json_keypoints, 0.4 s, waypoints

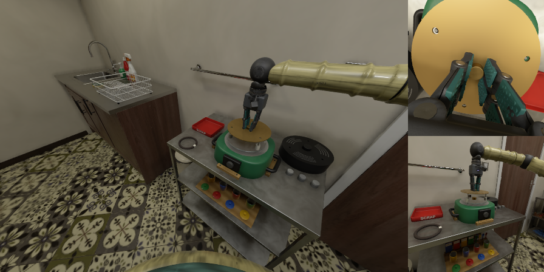R 698 -123 192, 0 0 -100, 50 87 0, 20. Camera 136 12 529, 79 11 -60, 14 -99 0
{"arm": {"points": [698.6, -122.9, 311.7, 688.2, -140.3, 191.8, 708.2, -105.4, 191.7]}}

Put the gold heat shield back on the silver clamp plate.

{"arm": {"points": [699.2, -122.9, 293.9, 693.8, -131.5, 173.9, 703.8, -114.1, 173.9]}}
